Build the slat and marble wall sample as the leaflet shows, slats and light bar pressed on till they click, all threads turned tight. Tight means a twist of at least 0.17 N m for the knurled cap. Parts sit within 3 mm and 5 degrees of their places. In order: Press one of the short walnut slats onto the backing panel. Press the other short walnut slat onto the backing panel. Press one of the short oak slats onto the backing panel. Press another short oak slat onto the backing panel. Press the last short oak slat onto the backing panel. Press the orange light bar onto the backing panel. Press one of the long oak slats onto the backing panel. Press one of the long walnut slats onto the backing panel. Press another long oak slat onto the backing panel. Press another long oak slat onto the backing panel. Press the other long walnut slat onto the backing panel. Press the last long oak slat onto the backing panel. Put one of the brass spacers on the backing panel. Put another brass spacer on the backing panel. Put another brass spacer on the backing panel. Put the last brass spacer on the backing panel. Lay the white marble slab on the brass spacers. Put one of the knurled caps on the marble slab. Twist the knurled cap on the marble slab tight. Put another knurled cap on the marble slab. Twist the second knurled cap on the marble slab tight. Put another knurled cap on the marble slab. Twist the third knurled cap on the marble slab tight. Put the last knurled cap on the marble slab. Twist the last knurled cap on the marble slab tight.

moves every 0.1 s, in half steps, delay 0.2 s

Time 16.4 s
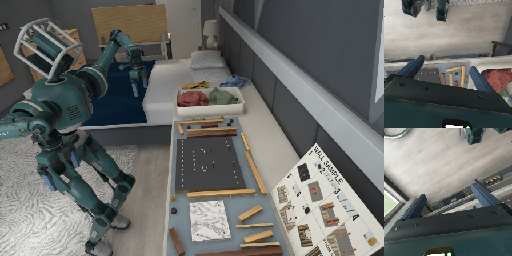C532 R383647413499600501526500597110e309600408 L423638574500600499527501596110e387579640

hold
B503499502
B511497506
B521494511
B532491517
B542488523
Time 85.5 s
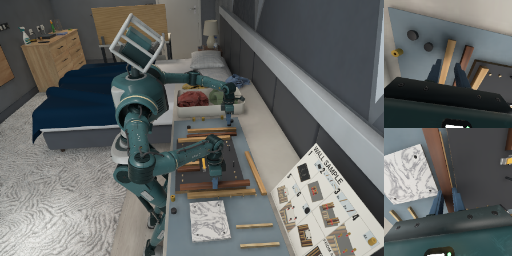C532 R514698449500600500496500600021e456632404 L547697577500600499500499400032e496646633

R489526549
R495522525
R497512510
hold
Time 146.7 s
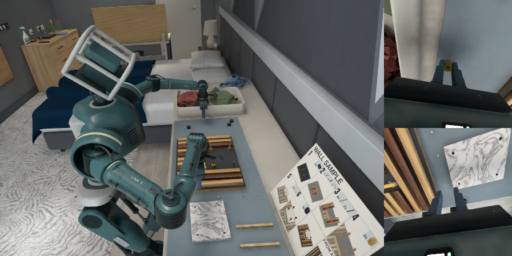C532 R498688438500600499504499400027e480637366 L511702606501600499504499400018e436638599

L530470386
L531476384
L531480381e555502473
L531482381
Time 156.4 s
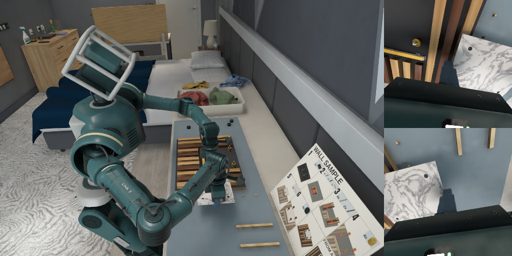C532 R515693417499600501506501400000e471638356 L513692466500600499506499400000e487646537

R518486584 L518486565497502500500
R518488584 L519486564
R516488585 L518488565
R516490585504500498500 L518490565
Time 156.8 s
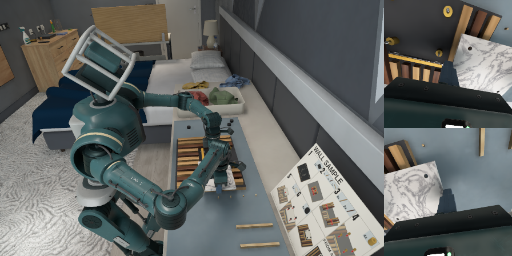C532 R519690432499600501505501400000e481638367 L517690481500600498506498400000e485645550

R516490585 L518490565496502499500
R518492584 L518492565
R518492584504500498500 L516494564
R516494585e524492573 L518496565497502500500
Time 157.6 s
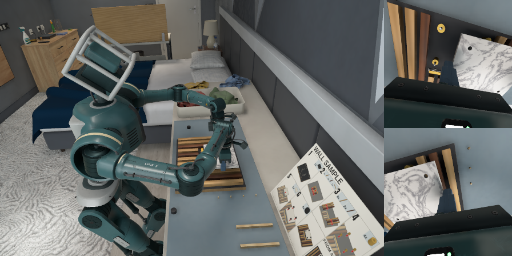C532 R526689463499600500504500400000e493637396 L525689513500600498504498400000e475643570

R509514560 L513514540
R504516541 L509516521
R502516525 L503516505
R500510516 L500508494497502500500
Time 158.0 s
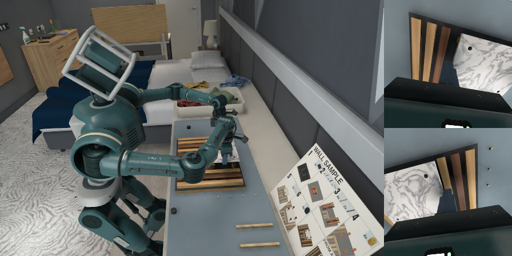C532 R529692476500600500504500400000e495639410 L529692526500600498505498400000e471643575

L499500492
hold
L501496490496502499500
hold
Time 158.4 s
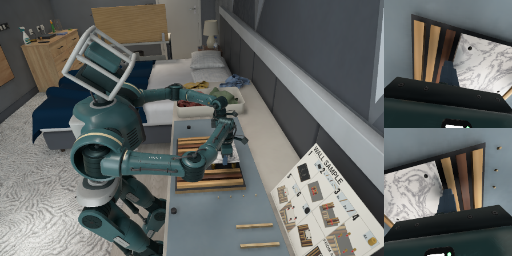C532 R530695479500600501504501400000e494640412 L529695528500600498504498400000e470644576

L499494489
L499494489
R498498509 L499496489
R498502509504500498500 L500500487497502497500
R498504509 L500502487
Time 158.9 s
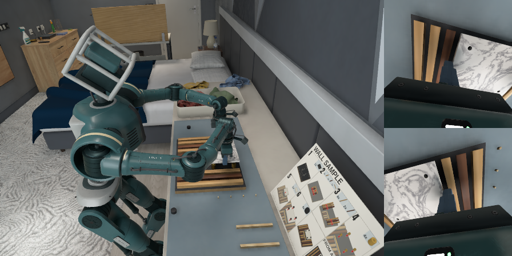C532 R530695479500600501504501400000e494640412 L529695528500600498504498400000e470644576

R498502509 L499502489
R497502510 L499502489
R497504510 L501504490
R498504509 L501506490
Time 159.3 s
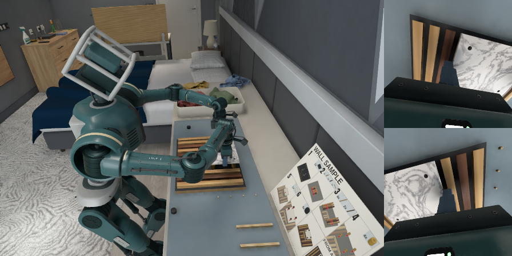C532 R530697478501600501503501400000e494641412 L529696528501600498504498400000e470644576

R499504510 L499506489
hold
R497498510
hold
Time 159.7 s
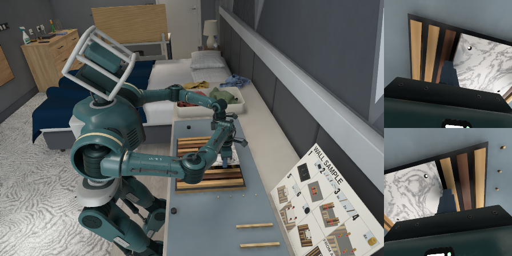C532 R530699478501600501503501400000e494642412 L529698528501600498504498400000e470645576

hold
R498500509 L501502490
R498506509 L501508490
R498508509 L499510489
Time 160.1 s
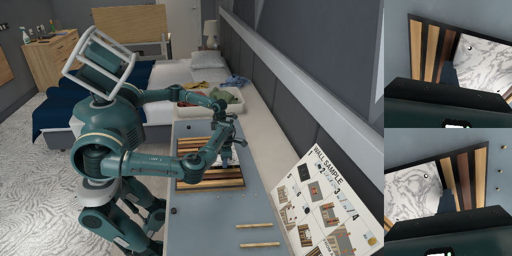C532 R530699478501600501503501400000e494642412 L529698528501600498504498400000e470645576

R499506510 L501506490
R499504510 L501502490
L501500490
R497498510
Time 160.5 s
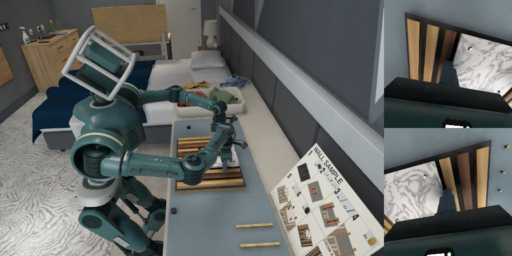C532 R530702478501600501503501400000e494643412 L529701528501600498504498400000e469646576

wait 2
R497496503 L498494496
R498494496 L500492503
R499494489500500500500 L499492510500500500500
R500494484494500500500 L498496514504500501500
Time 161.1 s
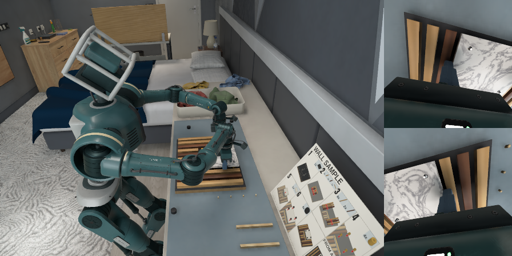C532 R530702478501600502504502400000e494644412 L529701528501600497503497400000e469647576

R500492484 L498494517
R500482484 L500482518502500501500
R501466480e504476480 L500464518
R500456479 L499456520
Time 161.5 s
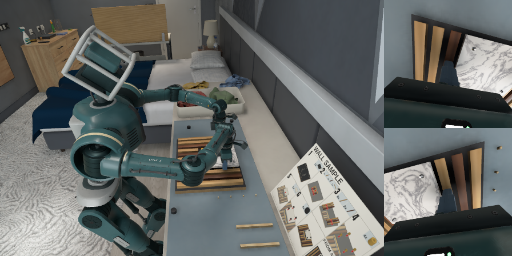C532 R530700475500600499504499400000e494643410 L529699531500600499503499400000e469646577

R499468486 L498468514
R500488494
hold
hold
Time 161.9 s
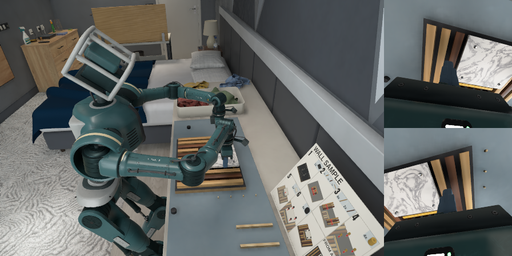C532 R530693472501600500504500400000e494638406 L529692534500600499503499400000e468642579

hold
B500503500
B500508500
B501514500
B501520499
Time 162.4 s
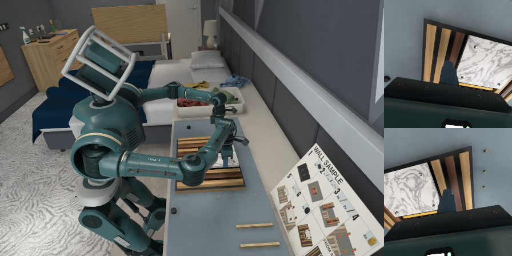C532 R530693472500600500504500400000e494638406 L529692534500600499503499400000e468642579

B501525499
B500529499
B500532499
B501534499
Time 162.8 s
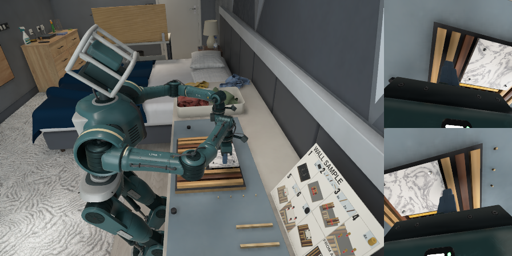C532 R530693480500600500504500400000e494638414 L529692542500600499503499400000e468642587

B501535499
B501536499
B501536499
B501535500
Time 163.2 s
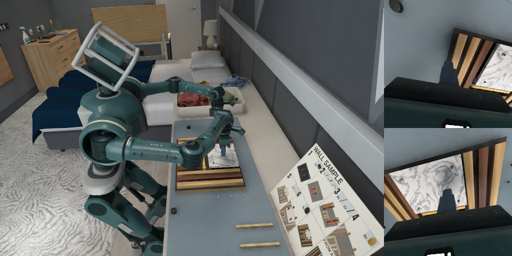C532 R529693494500600500503499400000e494638428 L529692556500600499503499400000e468642601

B501532500
B501529499
B501525499
B500521499
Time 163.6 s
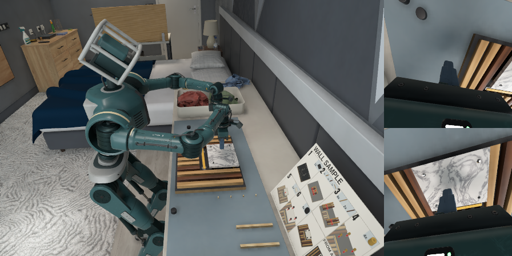C532 R529693509500600499503499400000e493638443 L529692571500600499502499400000e468642616

B500515500
B500509500
hold
hold
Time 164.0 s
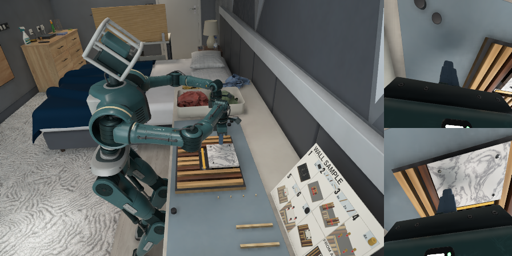C532 R529693518500600499503499400000e493638452 L529692580500600499502499400000e468642625

hold
hold
hold
R487502481500500500535 L475500505500500500535
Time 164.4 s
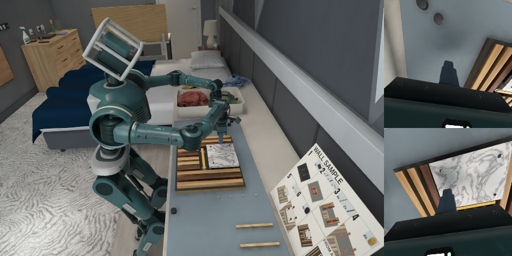C532 R529693518500600499503499400000e493638452 L529692581500600499502499400000e468642626

R474504457 L446500511
R458504432 L418502519
R447506417 L400504522
R442508408499500502500 L387510524
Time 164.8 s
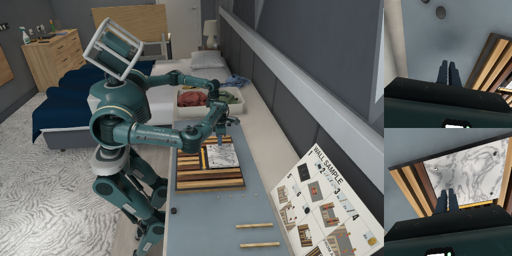C532 R527694514501600499503499400010e492639447 L523692582500600499502499400010e464643629

R440508404 L384512524499498502500
R439508402e451496400 L395516521
R437510401 L411520518
R439508402 L439528513
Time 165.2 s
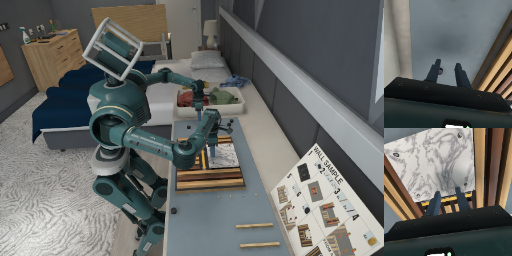C532 R515695495500600499503499400035e486641426 L501694587501600500503500400035e448641641

R439508400 L464530508
R440508401 L483520504
R439510402
R439510402
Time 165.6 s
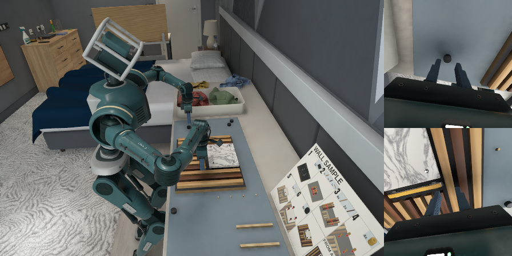C532 R501697474500600500503500400035e472640406 L487700590501600499503499400035e436640646

R439508400499498502500
R440508401
R440508404
R441508407
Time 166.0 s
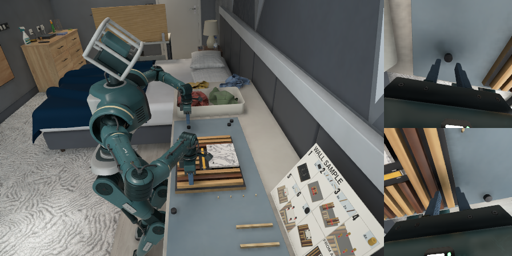C532 R488699453500600500503500400035e450636389 L486701590500600499503499400035e436640647

R442508411
R453506425
R466504444
R481502470
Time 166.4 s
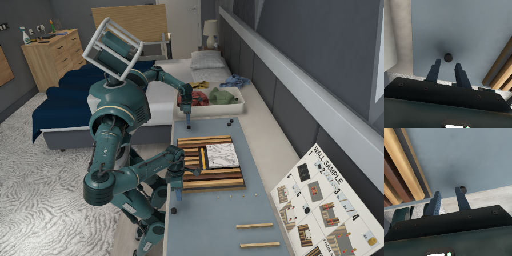C532 R475701434500600500503500400035e424629382 L486700590500600499503499400035e436640647

R494502489
hold
hold
L501518498
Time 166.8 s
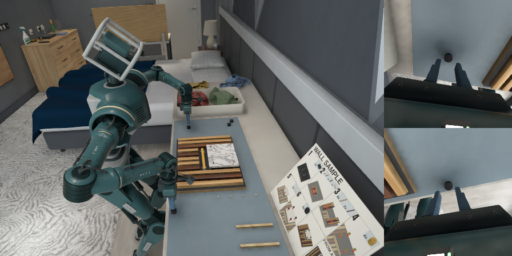C532 R470701426499600500503500400035e414626381 L486700590500600499503499400035e436640647

L501536498
L500542500
L500536500
L500528500
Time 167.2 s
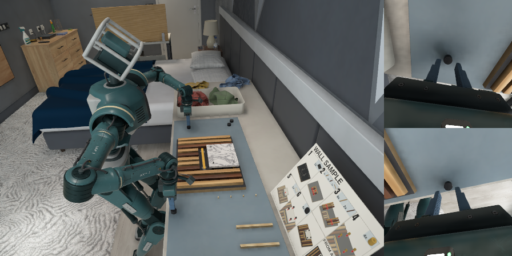C532 R471701426499600500503500400035e415626381 L486704590500600499503499400035e436641646

L500522500
hold
L500504500502500501465
L500500500
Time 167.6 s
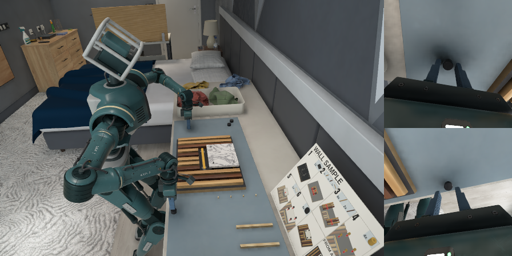C532 R471701426499600500503500400035e415626381 L486711590500600499503499400035e436643646

hold
hold
L500496500
L501476496500496500500
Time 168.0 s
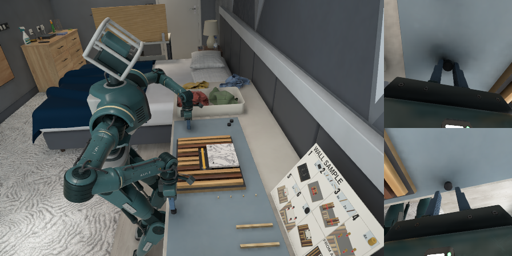C532 R471701426499600500503500400035e415626381 L486711590500600500503500400024e437644645

L506452487498492499500
L517438462500476500500
L528436437500458500500e566502472
R500500500 L536444418500446500500
